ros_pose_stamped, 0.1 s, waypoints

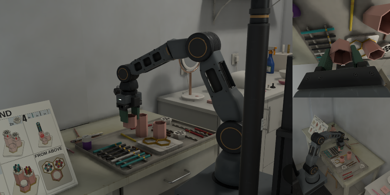R 504 63 132, 0 0 -100, -6 -100 0, 51. Base. Camera -386 956 537, 65 -72 -25, -75 -66 -2
pose: {position: {x: 0.5040, y: 0.0628, z: 0.1320}, orientation: {x: -1.000, y: 0.029, z: 0.000, w: 0.002}}
gripper: {position: 0.0506}
base: {forward: 0.0000, left: 0.0000, turn_left: 0.000}

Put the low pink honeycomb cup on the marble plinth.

pose: {position: {x: 0.4030, y: 0.0000, z: 0.1339}, orientation: {x: -0.998, y: 0.055, z: 0.004, w: 0.000}}
gripper: {position: 0.0429}
base: {forward: 0.0002, left: 0.0000, turn_left: -0.001}
